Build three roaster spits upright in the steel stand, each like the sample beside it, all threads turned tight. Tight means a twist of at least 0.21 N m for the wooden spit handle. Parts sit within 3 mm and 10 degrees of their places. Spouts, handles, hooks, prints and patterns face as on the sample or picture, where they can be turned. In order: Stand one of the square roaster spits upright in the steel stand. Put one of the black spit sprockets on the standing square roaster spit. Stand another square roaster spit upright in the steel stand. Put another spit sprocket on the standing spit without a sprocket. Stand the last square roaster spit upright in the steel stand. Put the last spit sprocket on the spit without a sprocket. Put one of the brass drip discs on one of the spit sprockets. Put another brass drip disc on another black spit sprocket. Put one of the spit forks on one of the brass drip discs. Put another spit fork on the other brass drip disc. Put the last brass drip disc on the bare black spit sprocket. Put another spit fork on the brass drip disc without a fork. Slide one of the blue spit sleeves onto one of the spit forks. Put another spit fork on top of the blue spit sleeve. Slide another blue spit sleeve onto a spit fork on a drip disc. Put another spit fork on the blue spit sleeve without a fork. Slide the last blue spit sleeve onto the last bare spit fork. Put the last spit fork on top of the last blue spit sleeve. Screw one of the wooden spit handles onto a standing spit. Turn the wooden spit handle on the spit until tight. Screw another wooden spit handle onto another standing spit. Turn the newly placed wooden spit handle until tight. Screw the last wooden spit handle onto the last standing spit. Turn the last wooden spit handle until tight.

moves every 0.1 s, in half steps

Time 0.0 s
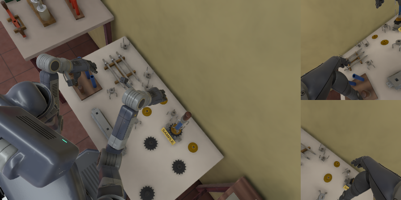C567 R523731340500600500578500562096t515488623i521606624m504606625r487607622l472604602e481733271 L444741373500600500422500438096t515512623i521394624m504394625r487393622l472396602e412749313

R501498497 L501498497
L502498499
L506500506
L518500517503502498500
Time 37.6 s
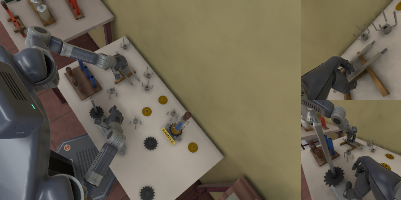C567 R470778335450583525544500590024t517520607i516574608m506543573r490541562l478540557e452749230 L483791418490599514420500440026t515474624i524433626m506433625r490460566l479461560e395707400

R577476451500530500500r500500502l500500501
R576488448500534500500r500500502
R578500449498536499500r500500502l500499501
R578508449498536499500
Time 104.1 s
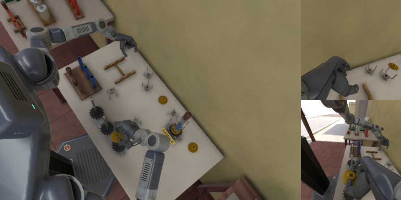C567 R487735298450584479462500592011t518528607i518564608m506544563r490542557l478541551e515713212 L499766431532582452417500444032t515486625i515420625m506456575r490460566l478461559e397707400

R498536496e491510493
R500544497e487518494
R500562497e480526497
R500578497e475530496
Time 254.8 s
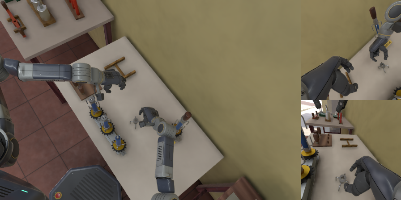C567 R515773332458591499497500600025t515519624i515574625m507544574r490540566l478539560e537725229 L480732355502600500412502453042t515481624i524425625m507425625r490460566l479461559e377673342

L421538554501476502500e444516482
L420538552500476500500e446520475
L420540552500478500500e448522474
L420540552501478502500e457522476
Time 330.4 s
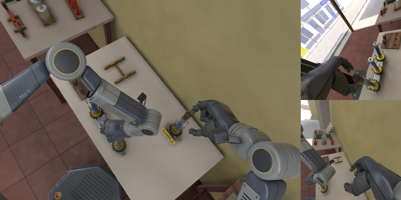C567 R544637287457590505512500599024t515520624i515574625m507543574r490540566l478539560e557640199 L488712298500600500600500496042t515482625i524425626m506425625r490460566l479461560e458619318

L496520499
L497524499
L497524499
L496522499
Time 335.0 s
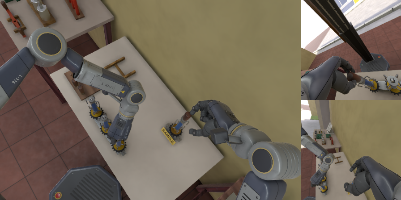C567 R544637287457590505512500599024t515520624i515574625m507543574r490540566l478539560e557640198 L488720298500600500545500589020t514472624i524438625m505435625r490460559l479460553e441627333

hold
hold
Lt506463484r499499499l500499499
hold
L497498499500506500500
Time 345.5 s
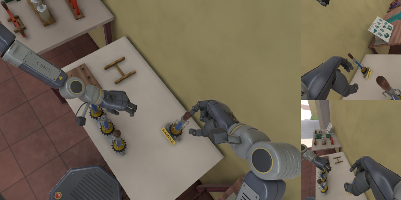C567 R544637287457590505512500599024t515520624i515574625m507543574r490540566l478539560e557640198 L494704318530595501405530496044t515483624i524424625m506424625r490459566l479461560e397618345

L445506612497420497500e396576489
L420518605496422508500e400578477
L401528585493428517500e410574467
L393532559488438521500e420566460
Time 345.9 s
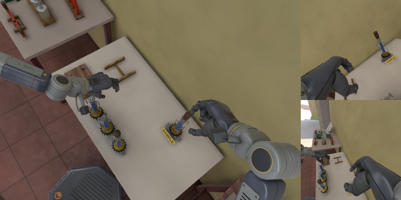C567 R543637287457590505512500599024t515520624i515574625m507543574r490540566l478539560e557640198 L475709340519598510421521443044t515483624i524424625m506424625r490459566l479461560e375634340

L395532533484448524500e435556460
L408526514484458524500e451546463
L429520501487470519500e465536469
L453514496490482514500e479524479
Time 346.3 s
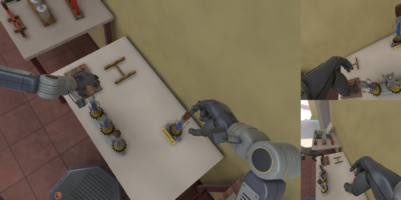C567 R543637287457590505512500599024t515520624i515574625m507543574r490540566l478539560e557640198 L456714342502600502439503421044t515483624i524424625m506424625r490459566l479461560e362645331

L475506495494492508500e491512490
Le500502500
L497500499500498500500
hold
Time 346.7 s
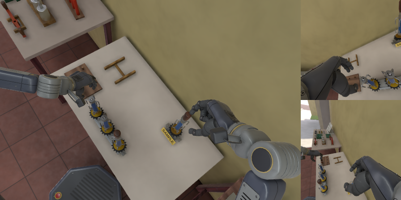C567 R544637288457590505512500599024t515520624i515574625m507543574r490540566l478539560e557640198 L454715342500600500441500419044t515483624i524424625m506424625r490459566l479461560e361647330

hold
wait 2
L500498500
L502498499
hold
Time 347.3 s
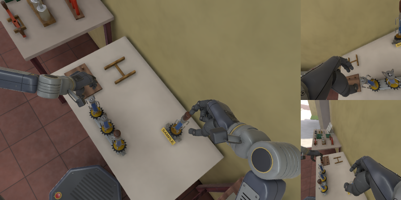C567 R544637287457590505512500599024t515520624i515574625m507543574r490540566l478539560e557640198 L454715342500600500441500419044t515483624i524424625m506424625r490459566l479461560e361647330

hold
L488514510500496500500t500499500i500501500m500501500
L478532524500492500500t500496500i500502500
L468546537500488500500t500499500i500499500m500499500
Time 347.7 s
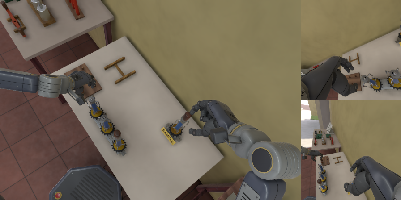C567 R544637287457590505512500599024t515520624i515574625m507543574r490540566l478539560e557640198 L452718345500600500443500418042t515482624i524424625m506425625r490459566l479461560e360648328

L462556547500484500500i500501500m500500501e488520483
L457564555500482500500i500500501e490522482
L455568556500480500500i500501500m500501500e493528479
L453570559502478499500e498530480
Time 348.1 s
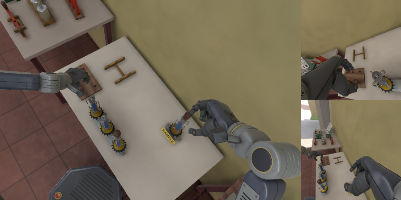C567 R543637288457590505512500599023t515520624i515574625m507543574r490540566l478539560e557640198 L442734358500600499457499410042t515482624i524425626m506425625r490459566l479461560e358653324

L453570559502480499500
L451570559500480500500
L453570559500480500500
L453570559502480499500e521534493
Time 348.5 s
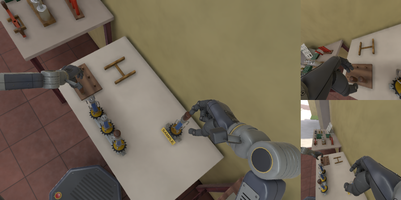C567 R543637287457590505512500599024t515520624i515574625m507543574r490540566l478539560e557640198 L432751372500600499471499404042t515482624i524425625m506425625r490459566l479461560e359660320

L455568556502480499500e527532498
L458562553502480499500e531530499
L461556548502482499500
L468546537500486500500
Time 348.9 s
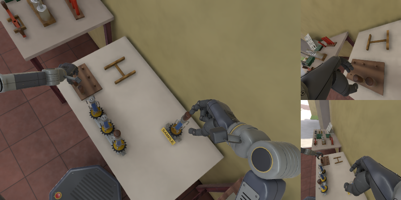C567 R543637288457590505512500599024t515520624i515574625m507543574r490540566l478539560e557640198 L423764384500600500485500401042t515482624i524425625m506425625r490459566l479461560e365667320

L477532526500490500500
L488516514
hold
hold
hold
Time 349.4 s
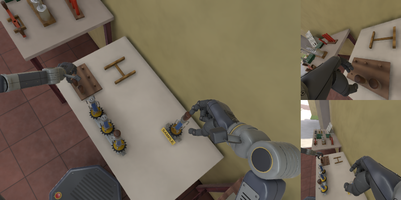C567 R543637288457590505512500599024t515520624i515574625m507543574r490540566l478539560e557640198 L421768387500600500488500401042t515482624i524425625m506425625r490459566l479461560e369669320

L499514498
L499530498
L501538497503498501500
L501536496
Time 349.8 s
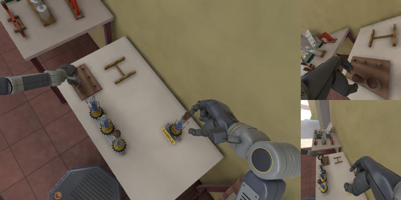C567 R543637288457590505512500599024t515520624i515574625m507543574r490540566l478539560e557640198 L421773387500600500489500401042t515482624i524425625m506425625r490459566l479461560e373672319

L499530496
L497522499500500500500
L499512498
hold
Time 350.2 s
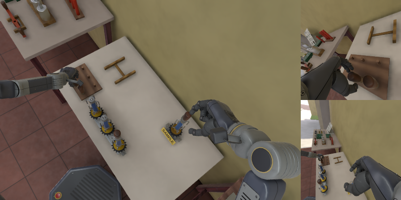C567 R544637287457590505512500599024t515520624i515574625m507543574r490540566l478539560e557640198 L421779386500600500489500401042t515482624i524425625m506425625r490459566l479461560e377675318

hold
Lt500496500i500504500m500504500
Li500505500m500505500
Lt500496500i500505500m500505500
Lt500496500i500505500m500505500
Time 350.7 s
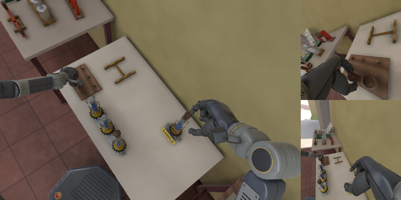C567 R543637287457590505512500599024t515520624i515574625m507543574r490540566l478539560e557640198 L421779386500600500489500401032t515478624i524430625m506430625r490459566l479461560e377675318

Li500505500m500505500
Lt500496500i500505500m500505500
Lt500496500i500505500m500505500
Lt500501500i500505500m500505500
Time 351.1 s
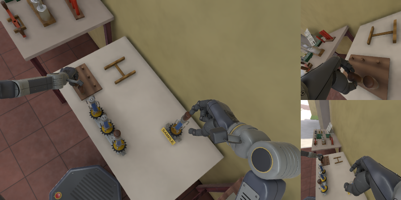C567 R543637287457590505512500599024t515520624i515574625m507543574r490540566l478539560e557640198 L421779386500600500489500401025t515475625i524436626m506435626r490459566l479461560e377675318

Lt500495499i500502499m500502499l500500499
Lt501487497i499504499m500504498r500500497l500500497
Lt502480495i499505498m500506497
Lt502483496i499507498r500500497l501500497
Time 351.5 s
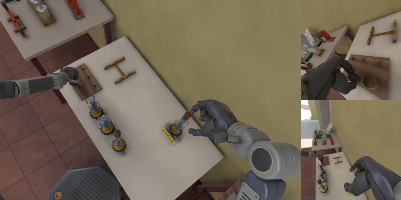C567 R543637287457590505512500599024t515520624i515574625m507543574r490540566l478539560e557640198 L421779386500600500489500401022t515473624i524436625m506436625r490459563l479461557e377675318

Lt501483495i499509497m500509496r500500497l501499498
Ll501499498
L499496498r500500497l500500498
L499478498e486484509
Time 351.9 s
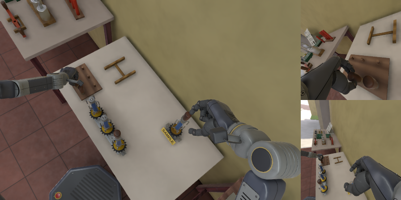C567 R544637288457590505512500599024t515520624i515574625m507543574r490540566l478539560e557640198 L421778386500600500489500401022t515473624i524437625m507436625r490459560l479460554e377675318

L497456499m499509497r500499497l500500498e470474511
L499438496e461468510
L502428493e459464509
L505422490r500499498l500499498e461462508
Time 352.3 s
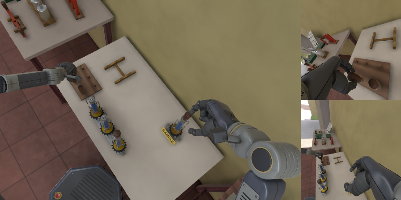C567 R543637288457590505512500599024t515520624i515574625m507543574r490540566l478539560e557640198 L422764386500600501489501401022t515473624i524437625m506436625r490459558l479460552e368669320

L510420484e463462509
L516416478500502500500e465462509
L519412473e469462508
L523410468e475462508
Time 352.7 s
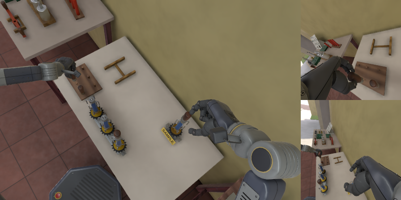C567 R543637288457590505512500599023t515520624i515574625m507543574r490540566l478539560e557640198 L425748382500600501489501401022t515473624i524437625m506436625r490458556l478459551e360661321

L528408462e482464508
L531408457500502500500e487466511
L534408454e492466515
L540414446498502501500
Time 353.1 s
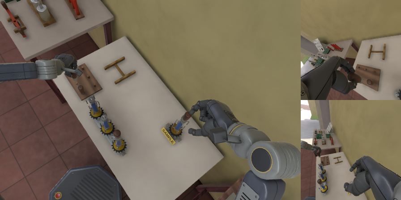C567 R543637287457590505512500599023t515520624i515574625m507543574r490540566l478539560e557640198 L432725371500600501488501401022t515473624i524437625m506436625r490458556l478459551e356653323

L548422439
L554436431499502498500e526496521
L556448426500504500500e537502526
L560462423e551512528
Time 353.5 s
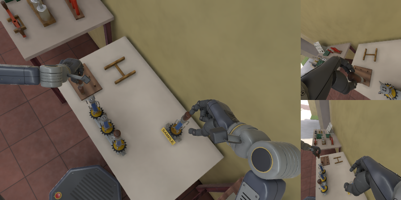C567 R543637288457590505512500599023t515520624i515574625m507543574r490540566l478539560e557640198 L445712356500600501486501401022t515473624i524437625m506436625r490458556l478459551e360651327

L558476425e558522526
L544488440e552520519
L531496457e538514513
L514498477
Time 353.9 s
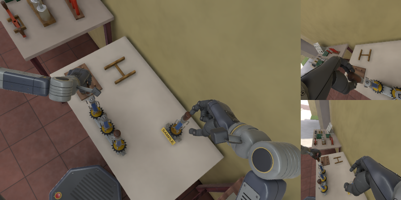C567 R544637287457590505512500599024t515520624i515574625m507543574r490540566l478539560e557640198 L454710344500600500485500401022t515473624i524437625m506436625r490458556l478459551e371655331

hold
hold
L497500499499502498500
hold
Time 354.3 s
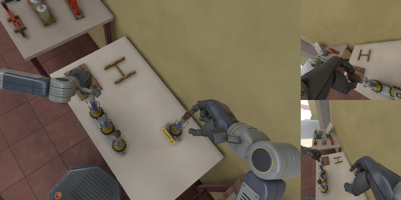C567 R543637287457590505512500599024t515520624i515574625m507543574r490540566l478539560e557640198 L454710344500600500485500401022t515473624i524437625m506436625r490458556l478459551e372656331

L499498498500500500500
hold
hold
L502510493
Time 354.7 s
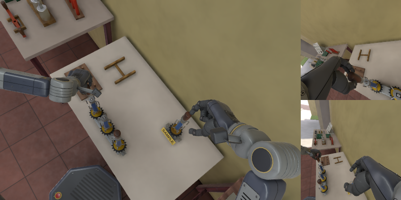C567 R544637287457590505512500599024t515520624i515574625m507543574r490540566l478539560e557640198 L454710344500600500485500401022t515473624i524437625m506436625r490458556l478459551e372656331

L507522487
L507524489
L503518495
L499516498
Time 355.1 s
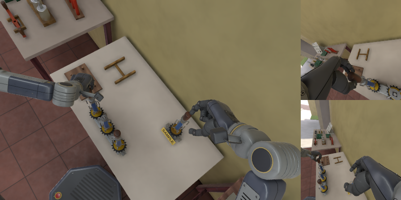C567 R544637287457590505512500599024t515520624i515574625m507543574r490540566l478539560e557640198 L455715343500600500485500401022t515473624i524437625m506436625r490458556l478459551e374658330

L497516499
L497516499
L497516499
hold
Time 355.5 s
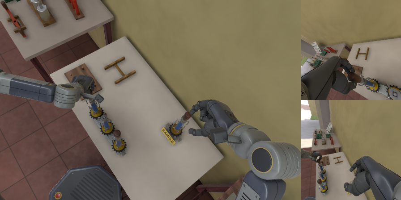C567 R544637287457590505512500599024t515520624i515574625m507543574r490540566l478539560e557640198 L455719343500600500485500401022t515473624i524437625m506436625r490458556l478459551e374660329

hold
hold
Le501508496
Le495532476
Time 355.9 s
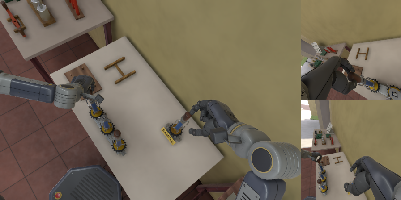C567 R544637287457590505512500599024t515520624i515574625m507543574r490540566l478539560e557640198 L455719343500600500485500401022t515473624i524437625m506436625r490458556l478459551e373661329

Le493552458
Le495556451
Le499554450
Le503552449
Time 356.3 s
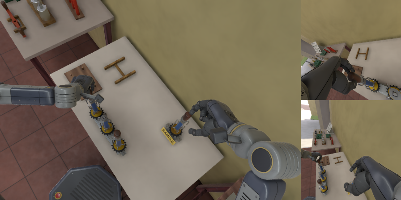C567 R544637287457590505512500599024t515520624i515574625m507543574r490540566l478539560e557640198 L455719343500600500485500401022t515473624i524437625m506436625r490458556l478459551e372673319

Le505542455
hold
hold
L497498499500524500500
